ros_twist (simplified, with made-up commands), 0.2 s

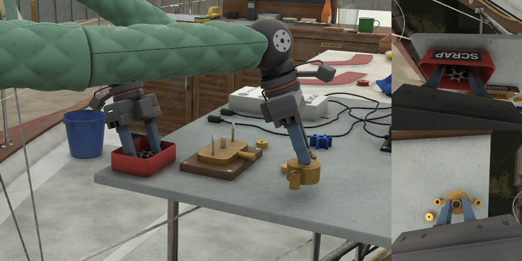R 934 -116 79, 37 3 -93, 9 -100 0, 23. L 609 -85 22, 35 -14 -93, 36 93 -1, 58. Camera 1071 -1118 424, -31 90 -29, 94 33 2

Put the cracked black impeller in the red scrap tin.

right_twist: {linear: {x: 0.000, y: 0.000, z: 0.000}, angular: {x: 0.00, y: 0.00, z: 0.00}}
right_gripper: {position: 0.000}
left_twist: {linear: {x: 0.001, y: 0.001, z: 0.161}, angular: {x: 0.00, y: 0.00, z: 0.00}}
left_gripper: {position: 0.064}
